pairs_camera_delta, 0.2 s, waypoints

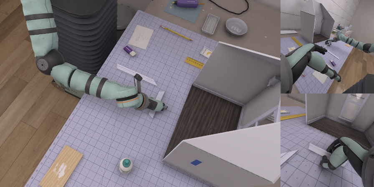R 67 41 920, 11 1 99, 90 41 -10, 9, tips 15 23 91, 15 53 92, 5 37 54. L 24 -430 922, -77 61 19, -56 -78 28, 81, tips 13 10 103, 18 -89 104, 3 -89 105. Camera 834, 10 -44 -89

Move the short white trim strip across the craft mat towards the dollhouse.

R: position x=+1 y=-3 z=-6 grip=+3 thumb thumb_x=+0 thumb_y=-3 thumb_z=+0 index index_x=+0 index_y=+1 index_z=+0 middle middle_x=+0 middle_y=+0 middle_z=-1 | L: position x=+0 y=+0 z=+0
